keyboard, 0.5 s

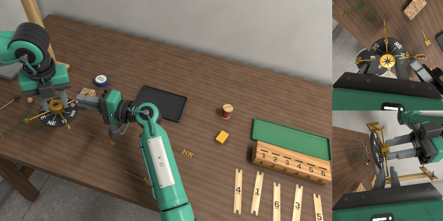R -209 594 490, -96 4 27, -3 -100 3, 14. L -273 579 460, -1 100 0, 94 0 35, 40. Camera 782, 6 78 62, 100 -7 0

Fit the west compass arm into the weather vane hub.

R> d33 s10 L> x40
